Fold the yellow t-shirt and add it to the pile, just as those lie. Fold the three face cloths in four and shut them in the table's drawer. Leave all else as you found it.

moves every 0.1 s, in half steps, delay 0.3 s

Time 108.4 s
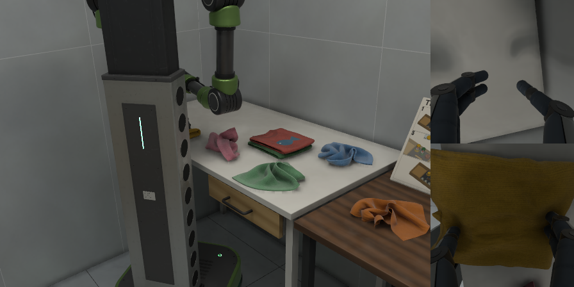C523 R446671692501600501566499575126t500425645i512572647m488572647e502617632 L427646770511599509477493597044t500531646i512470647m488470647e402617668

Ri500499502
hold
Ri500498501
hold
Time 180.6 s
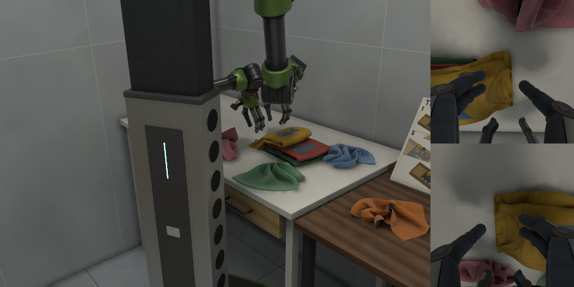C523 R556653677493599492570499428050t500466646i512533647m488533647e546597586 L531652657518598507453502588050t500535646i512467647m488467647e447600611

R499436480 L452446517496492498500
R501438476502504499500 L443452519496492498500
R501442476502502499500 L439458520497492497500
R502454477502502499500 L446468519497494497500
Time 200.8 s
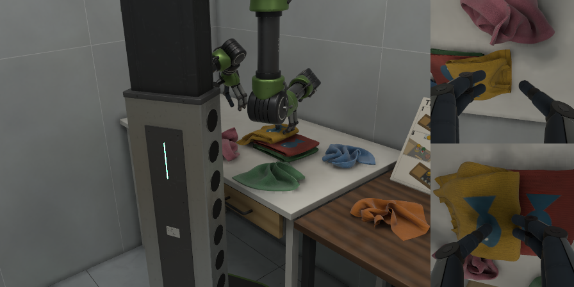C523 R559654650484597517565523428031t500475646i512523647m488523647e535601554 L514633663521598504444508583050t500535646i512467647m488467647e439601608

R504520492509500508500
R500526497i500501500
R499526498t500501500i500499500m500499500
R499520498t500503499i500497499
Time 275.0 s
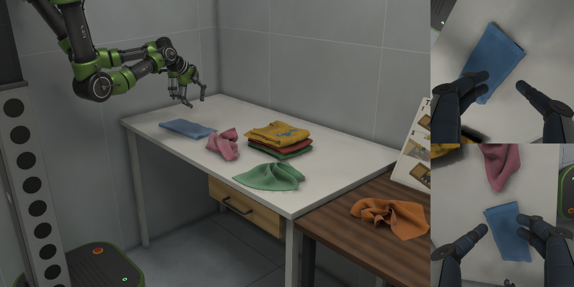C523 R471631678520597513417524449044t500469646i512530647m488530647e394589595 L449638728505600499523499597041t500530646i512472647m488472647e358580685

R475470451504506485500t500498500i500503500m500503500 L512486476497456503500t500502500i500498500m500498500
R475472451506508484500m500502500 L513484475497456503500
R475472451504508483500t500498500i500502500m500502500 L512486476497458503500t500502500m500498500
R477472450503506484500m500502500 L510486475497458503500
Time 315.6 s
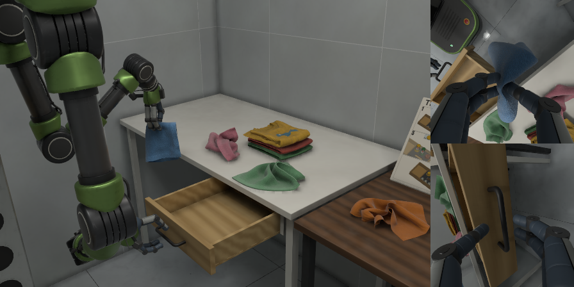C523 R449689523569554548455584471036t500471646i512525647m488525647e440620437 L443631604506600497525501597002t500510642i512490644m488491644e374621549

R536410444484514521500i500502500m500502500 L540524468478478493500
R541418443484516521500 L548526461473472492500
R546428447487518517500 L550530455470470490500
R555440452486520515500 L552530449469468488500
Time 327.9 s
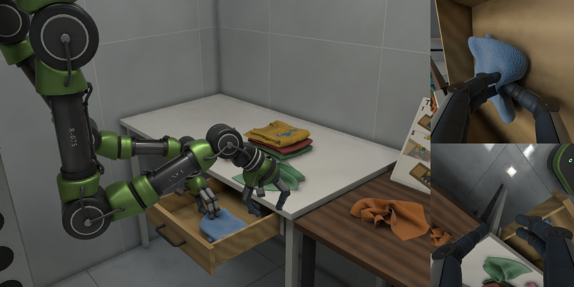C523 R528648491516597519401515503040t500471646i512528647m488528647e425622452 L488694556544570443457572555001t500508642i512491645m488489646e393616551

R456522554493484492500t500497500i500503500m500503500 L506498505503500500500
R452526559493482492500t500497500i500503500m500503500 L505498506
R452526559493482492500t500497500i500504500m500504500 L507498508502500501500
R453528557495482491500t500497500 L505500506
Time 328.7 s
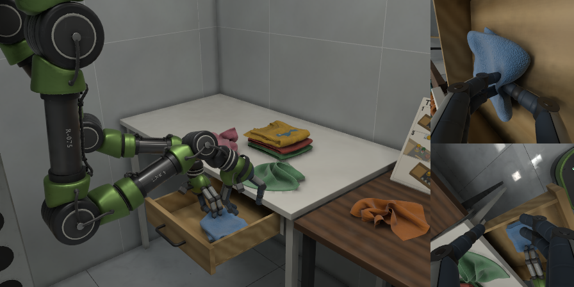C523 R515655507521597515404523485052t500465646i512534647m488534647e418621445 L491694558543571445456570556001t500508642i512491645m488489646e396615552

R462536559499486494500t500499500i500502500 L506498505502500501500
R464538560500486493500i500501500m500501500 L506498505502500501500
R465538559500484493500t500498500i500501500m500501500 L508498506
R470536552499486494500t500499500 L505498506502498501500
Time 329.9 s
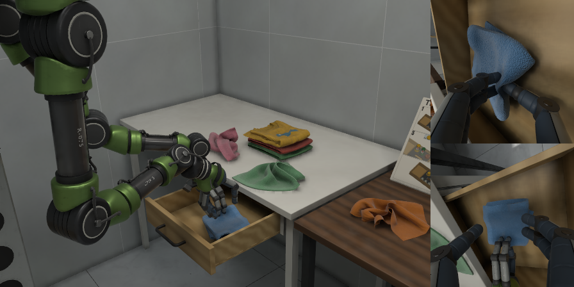C523 R498673534528595517413532462059t500461646i512537647m488537647e423622444 L494694561542573446455568558001t500508642i512491645m488489646e401612554

L496498502502500501500
L495498504
L491500505503498502500
L487500507505498504500
L484502508505500504500
L484502508505500504500
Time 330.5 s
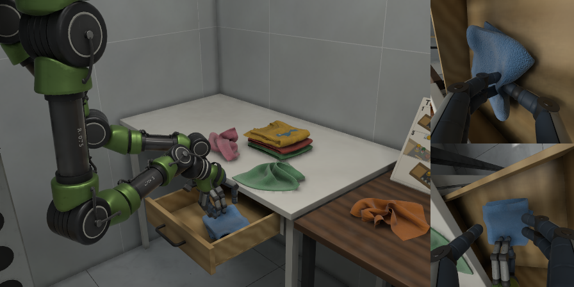C523 R498673534528595517413532462059t500461646i512537647m488537647e424622444 L494694561542574447455568558001t500508642i512491645m488489646e401612554

L484502511505500504500
L484502511505500504500
L485502509505500504500
L485502509506500505500
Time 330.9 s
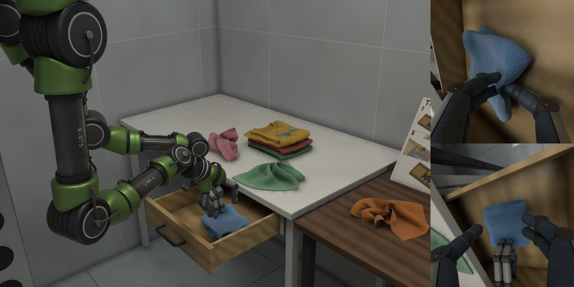C523 R498672534528595517413532462059t500461646i512537647m488537647e423622444 L491694563540576449453565560001t500508642i512491645m488490645e400613554

L488500509
L491500505
L495498504502500501500t500489495i500510496m500511495
L496496502t500501500i500499499m500500499
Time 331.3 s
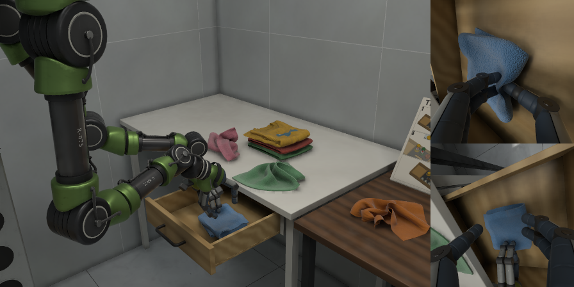C523 R498673534528595517413532462059t500461646i512537647m488537647e423622444 L489695565538579451452562562001t500508642i512491645m488490645e398614554

Lt500509503i500492502m500493501
L498496499t500510503i500492501m500493501
L498496499t500513503i500490502m500490501
L498494499t500507501i500494500m500494500
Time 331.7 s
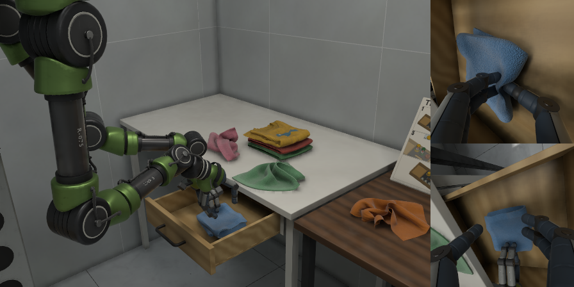C523 R498673534528595517413532462059t500461646i512537647m488537647e423622444 L488695566537580452451561563003t500509643i512490645m488489646e398614554

Lt500505500i500495500m500495500
L497494500t500503500i500496500m500497500
R500498500502502501500 Lt500503500i500496500m500496500
R499498502500508503500t500501500m500499500 L497494500t500504500i500496500m500496500
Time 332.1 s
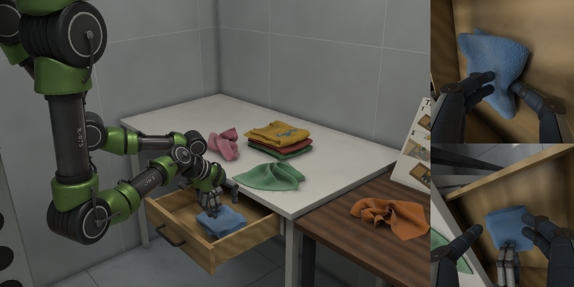C523 R498673534528595517413532462059t500461646i512537647m488537647e424622444 L488694566537580452451560563025t500522646i512480647m488480647e398614553

R499498502500512503500 Li500496500m500496500
R500498503499516504500i500499500 L497494500t500503500m500497500
R500500503500520507500t500504499i500496499m500497499 L492494507
R501500506501524508500t500502500i500497500m500498500 L486492515i500498500m500498500
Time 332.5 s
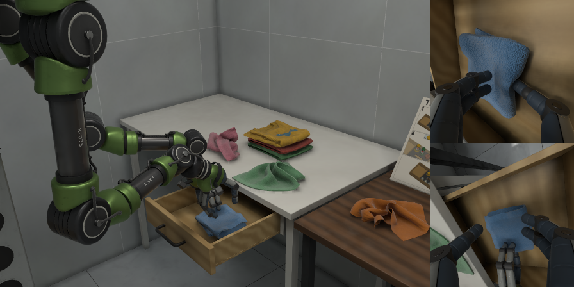C523 R499672534527595517412532464058t500462646i512537647m488537647e424622444 L488694566537580452451560563033t500526646i512476647m488476646e397614553

R498500506500526510500t500506499i500496499m500496499 L480488523t500501500i500499500m500499500
R500498507500530510500t500501500i500498500m500498500 L476480527
R500498507501532511500t500504500i500497500m500497500 L472470529504502501500
R500498507501532511500t500500501i500499501 L469458527507506500500
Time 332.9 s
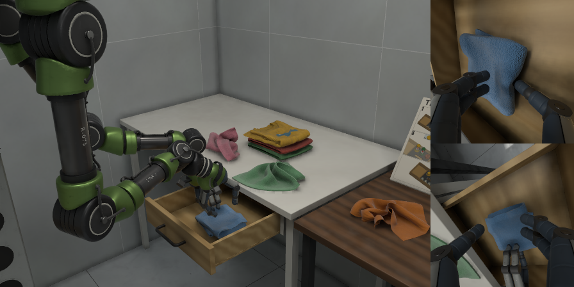C523 R499673535525596514407528475053t500464645i512535646m488535646e426622447 L487693567537580452451560563039t500528646i512473647m488473647e396615553

R501498506500532513500t500504500i500498500m500497500 L467444523509508502500
R501498506499532512500t500501500i500498500 L465432519509510502500
R501498506499532512500t500504499i500497500m500498500 L464428517510510503500
R501498506500532510500t500501500m500498500 L463428519510510503500
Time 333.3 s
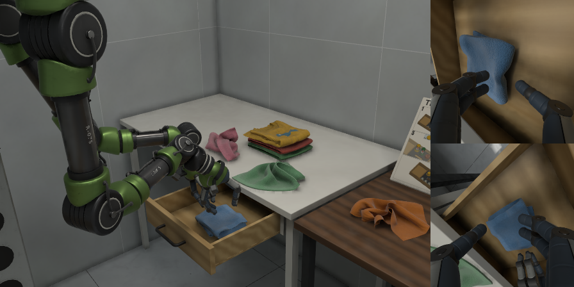C523 R499673536521597510403522493047t500467645i512532646m488532646e429622453 L482688572536581454452559565040t500529646i512472647m488472647e392616553

R502498507501534511500t500503500m500498500 L460434522510512503500
R501500506500534513500t500501500i500498500m500498500 L460440525513516503500
R501500506500532513500t500504500i500497500m500497500 L458446528516522502500
R501498506500532513500t500501500 L457448533520526503500
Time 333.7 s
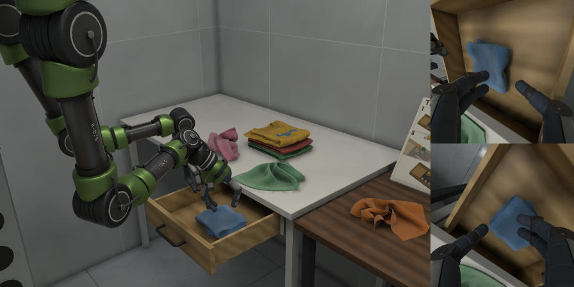C523 R499673537516598507402515511043t500470645i512530646m488530646e433622460 L477677575533584456455555570040t500529646i512472647m488472647e387618552

R501498506501532511500t500505499i500497499m500497499 L455450536520528503500
R502498507500532510500t500501500i500498500m500498500 L454452540520528503500
R501500506500532510500t500504500i500497500m500498500 L453456542520528503500
R501500506500532513500t500500501i500498501 L451458543522528504500
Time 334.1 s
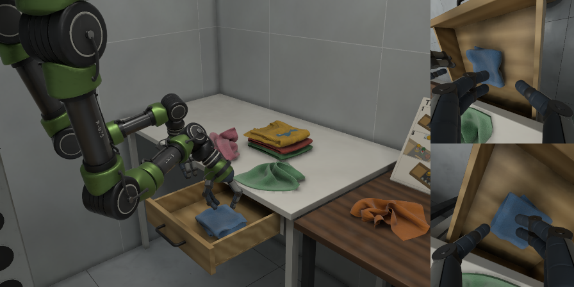C523 R499673539509600504406507533037t500473645i512527646m488527646e436621466 L468665581526589462464546581040t500529646i512472647m488472647e383619551

R501498506501530511500t500503500i500498500m500498500 L451462543519526505500
R502498504500528510500t500507498i500495499m500494499 L454464543519524505500
R500498503500524507500t500501500i500499500m500500501 L459472539516522502500
R499500502500520507500t500498501m500500501 L463478535514520501500
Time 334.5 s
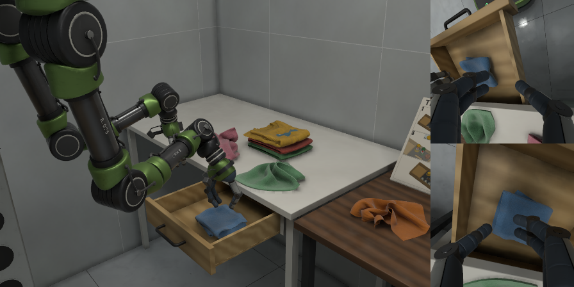C523 R499673540503600504414500552032t500476645i512524646m488525646e440620472 L459657589518594470479534592040t500529646i512472647m488472647e379620550

R499498502501514506500m500501501 L469484527512516501500
R499498502501510506500 L477486520509512502500
R500498500500506503500 L486492512
hold
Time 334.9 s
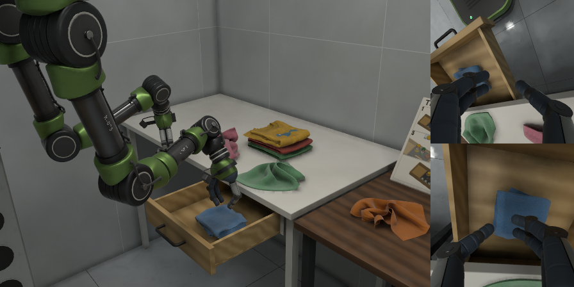C523 R500673541498600504424496565028t500478645i512522646m488523646e443618476 L452652597513597477492524597040t500529646i512472647m488472647e376621550

hold
hold
hold
hold
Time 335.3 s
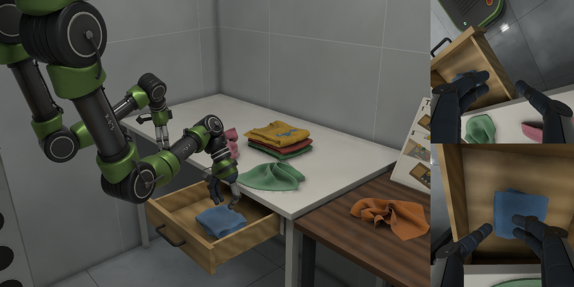C523 R500673541496600504427494568030t500476646i512523646m488523647e444618477 L449650600511597480497520598040t500529646i512472647m488472647e375621549

L500498497
hold
R498500499
L500498497
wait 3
R500504500502502501500 L499496512
R502510501502504501500t500499500i500501500 L498492526503498500500
R503520502503506502500 L497488546
R505526504503508502500m500501500 L496484560504496501500t500498500i500501500m500501500
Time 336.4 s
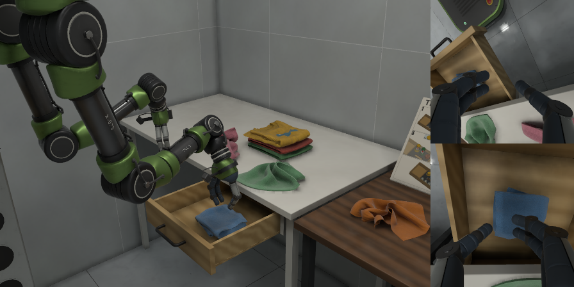C523 R500673541496600504427494568030t500476646i512523646m488523647e444618477 L449650600511597480497520598040t500529646i512472647m488472647e375621549

R505532504505510504500 L495482572504496501500t500499500
R506536505505510504500t500499500i500501500 L493478581506494499500
R505540504506510505500 L492478585506496499500
R505540504506510505500i500501500m500501500 L494476586507496500500t500499500
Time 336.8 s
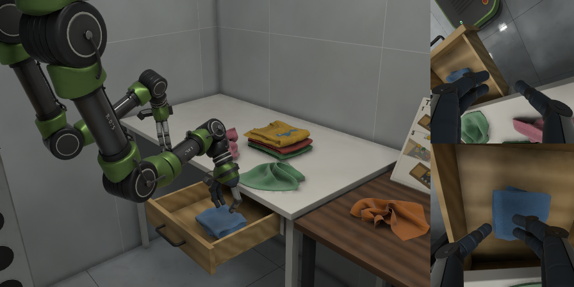C523 R500677542494600506430492571031t500475646i512523646m488523647e445618478 L449648609511598482495519598039t500528646i512473647m488473647e377620552

R505538504506510505500 L494476586506496502500i500501500m500501500
R505538504505510504500 L494476586506494502500
R503538502503508502500 L494476586506494499500i500501500m500501500
R502540501 L495478585506494499500t500499500
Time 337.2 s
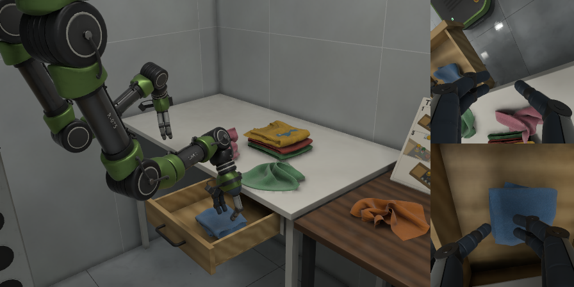C523 R501684543492599510435487575033t500474646i512524647m488524647e446617479 L448645625511598486492515598037t500528646i512473647m488473647e382618559

R502536501502502501500 L496478580506496499500i500501500m500501500
R503532500 L495480572506496502500
R503526500 L496482558504496501500
R501520498 L498486542504498501500
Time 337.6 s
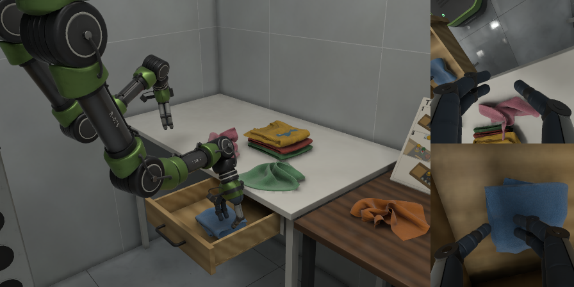C523 R502692544490599512439485578033t500474646i512525647m488525647e448616481 L447641641512599489489513599036t500527646i512474647m488474646e387614568

L497492523
hold
hold
hold
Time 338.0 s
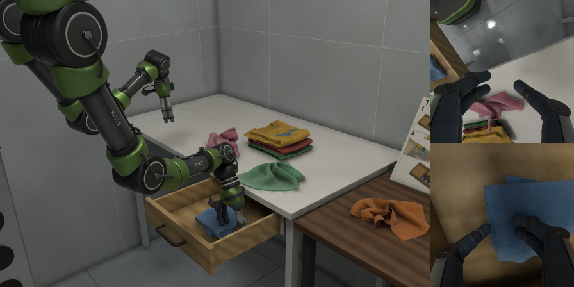C523 R503696544490599512439484578033t500474646i512524646m488525647e450615483 L446638651511599491487510599035t500526646i512475647m488475646e391610576

R500504497505500504500
R501506496511500509500
R502506494514500511500i500501501
R503506492514500511500
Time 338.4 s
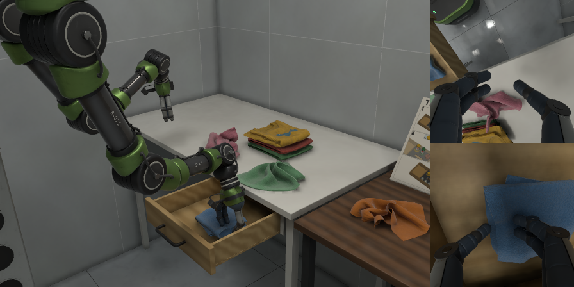C523 R503697544490599512439484578033t500474646i512525646m488525647e450615483 L446638652511599492487510599035t500526646i512475647m488475646e391610576

hold
R502506494505500504500t500501500i500499500
R502506494t500505499i500495499m500495499
R503506492t500510497i500490497m500491498
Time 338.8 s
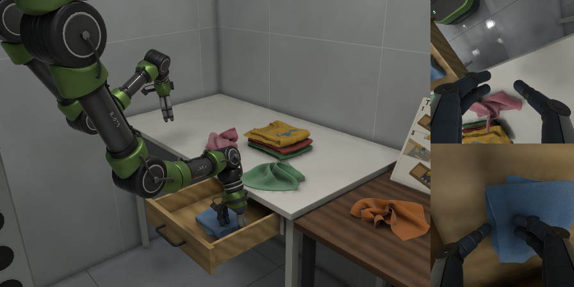C523 R503697544484597520440474576033t500475645i512526647m488526647e450616480 L446638652511599492487510599035t500526646i512475647m488475646e391610576

R503506492t500517494i500484495m500484495
R503504492t500521491i500481494m500481494
R505502491i500483494m500483494
R503502490t500511495i500485495m500485495
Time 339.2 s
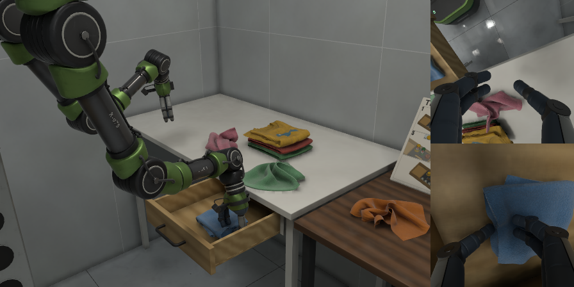C523 R504698543483596521441473576022t500482643i512522646m488522646e450616480 L446638652511599492487510599035t500526646i512475647m488475646e391610576

R503504490t500511496
R502504491
hold
Rt500511495i500485495m500485495
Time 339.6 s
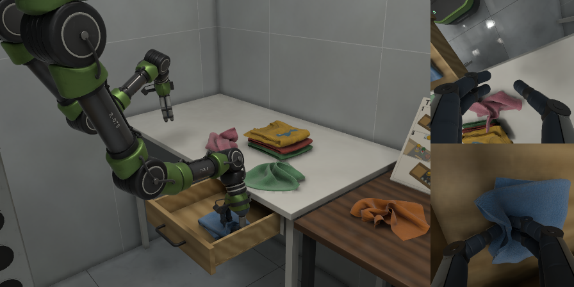C523 R504698542483596522441472576005t500492640i512514644m488515644e450616479 L446638652511599492487510599035t500526646i512475647m488475646e391610576

hold
Rt500512495
Rt500512494i500484494m500484494
R499506494t500513494
hold
hold
R498506496
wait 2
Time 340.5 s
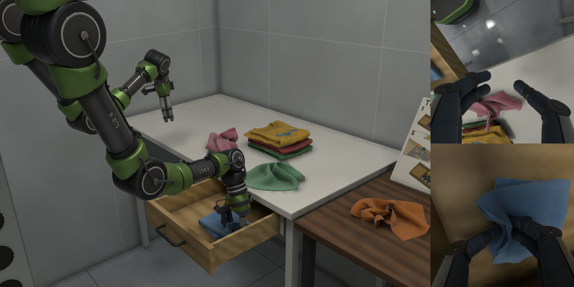C523 R505698542483596522441472576005t500493641i512514645m488515645e451616479 L446638652511599492487510599035t500526646i512475647m488475646e391610576

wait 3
R498498496
R497490498
R494480501
R491470505m500484494
R488464509501500498500
R487462513504502498500i500484494
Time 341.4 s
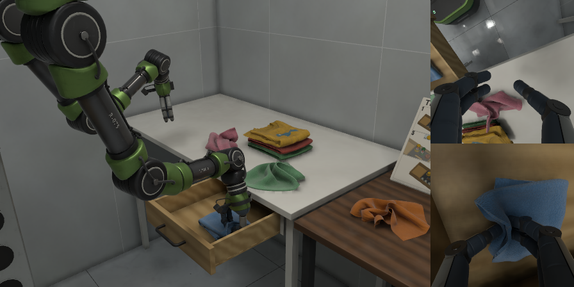C523 R505697542483596522441472576004t500493641i512514645m488515645e450616479 L446638652511599492487510599035t500526646i512475647m488475646e391610576

R486462515504502498500m500484494
R484464518504502498500t500514493
R481466521504500498500
R479470521504500498500t500515493i500484493m500484493
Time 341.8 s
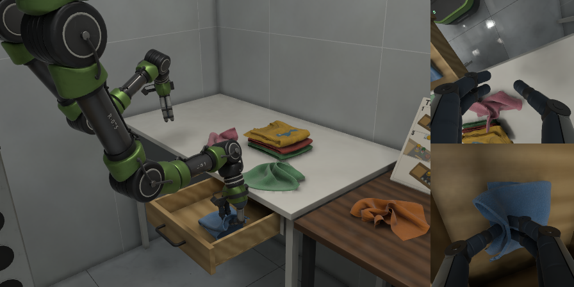C523 R503690544484596523441472576004t500492641i512513645m488514645e449617478 L446638652511599492487510599035t500526646i512475647m488475646e391610576

R480476520
R483482515503502500500
hold
hold
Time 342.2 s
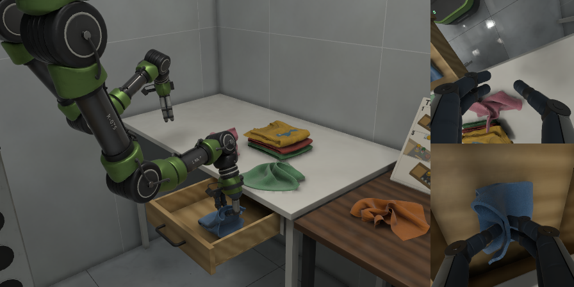C523 R500685548485596525441471575003t500492641i512512645m488513646e447617477 L446638652511599492487510599035t500526646i512475647m488475646e391610576

hold
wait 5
R495490504501500498500
R490482510503500500500
R483470519504500498500
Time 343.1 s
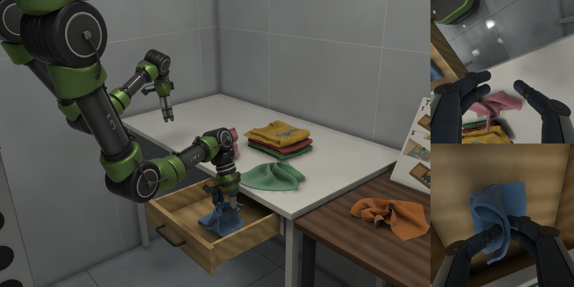C523 R498683549486595526442470576003t500492642i512512646m488513646e446617478 L446638652511599492487510599035t500526646i512475647m488475646e391610576

R476462527506500499500
R470456535507502500500
R465454542507502500500
R461454548507502500500
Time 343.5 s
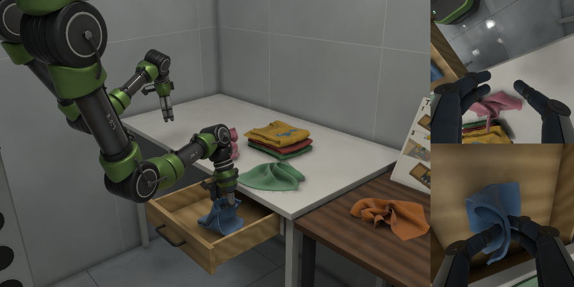C523 R496679552486595528441470575003t500492642i512512646m488513646e446617478 L446638652511599492487510599035t500526646i512475647m488475646e391610576

R459458549507502500500
R455460551507500500500
R454464553507500500500
R453468555506500502500m500483493
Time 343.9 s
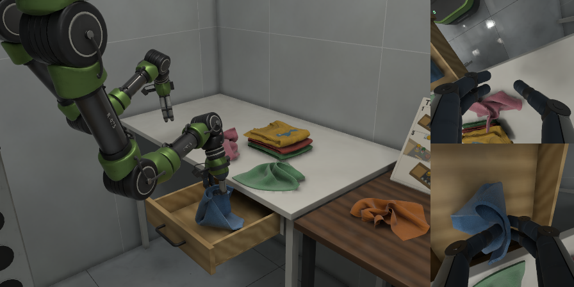C523 R490671560487594532442467574003t500492641i512513646m488513646e444617480 L446638652511599492487510599035t500526646i512475647m488475646e391610576

R453474555506500502500
R453480557506500502500
R452490556
R457496553
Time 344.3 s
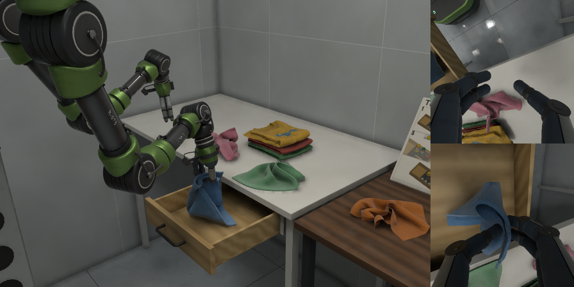C523 R482665570487593535443464573003t500492641i512513646m488513646e444616484 L446638652511599492487510599035t500526646i512475647m488475646e391610576

R462500546502500501500
R469500537
R476502527
R486500515
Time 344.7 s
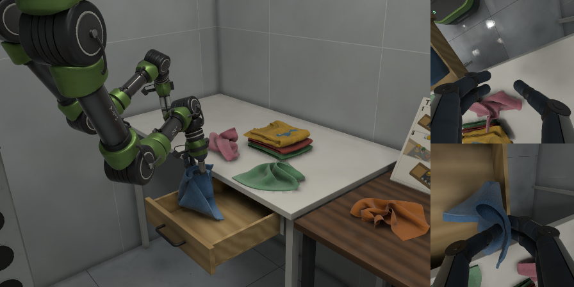C523 R474664581486592537443462573003t500492641i512513646m488513646e443613491 L446638652511599492487510599035t500526646i512475647m488475646e391610576

hold
hold
hold
hold
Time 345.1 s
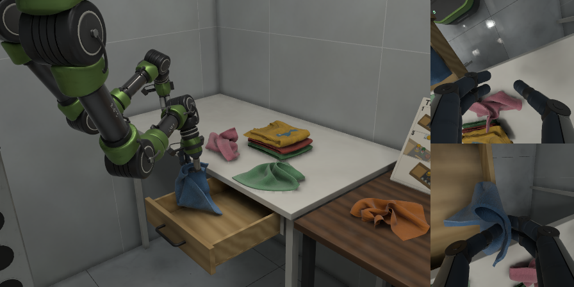C523 R470664586486592537443462573003t500492641i512513646m488513646e442612495 L446638652511599492487510599035t500526646i512475647m488475646e391610576

hold
hold
hold
hold
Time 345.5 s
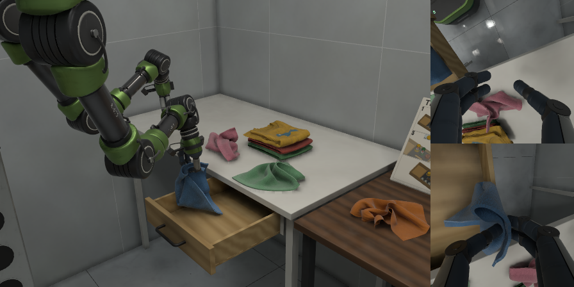C523 R470664586486592538443461573003t500492641i512513646m488513646e442611495 L446638652511599492487510599035t500526646i512475647m488475646e391610576

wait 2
R500494497 L500492497
R498482499e500482503 L500480497e502482501
R498466499e500464503 L500466497e502466501
R500450497e500452503 L500450497e502452501
R498440496e500450503 L498440496e502448504
R498438496e502450504 L500438497e504448505
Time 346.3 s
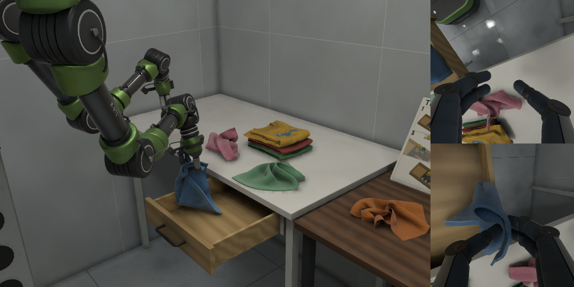C523 R470662586486592538443461572003t500492641i512513646m488513646e442611495 L446636652511599492487510599035t500526646i512475647m488475646e391610576

R500444497e502450504 L500444497e502448504
R501448498e502450504 L500448497e502450501
R501450498e503450502 L500450497e502450501
R500450497e502450501 L500450497e502450501
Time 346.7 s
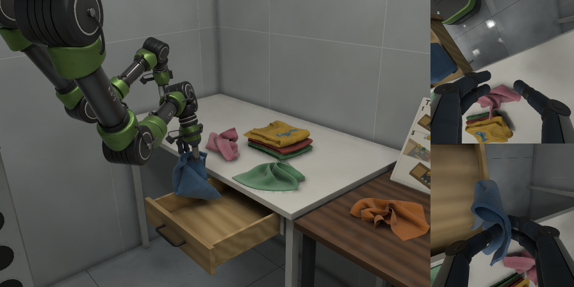C523 R469652586486592537443461573003t500492641i512513646m488513646e442602495 L446626652511599492487510599035t500526646i512475647m488475646e391601577

R500452497e502450501 L500452497e502450501
R500452497e502450501 L500450497e502450501
R500452497e500450503 L500452497e502450501
R500450497e500450503 L500450497e502450501
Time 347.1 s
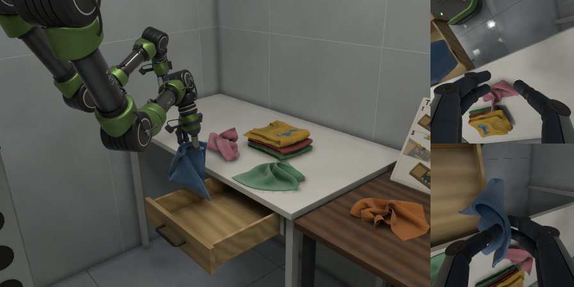C523 R470643586486592537443461572003t500492641i512513646m488513646e442593495 L446617652511599492487510599035t500526646i512475647m488475646e391592577

R500452497e502450501 L500452497e502450501
R500460497e502450501 L500460497e498452499
R500476497e502462501 L498474496e498464499
hold
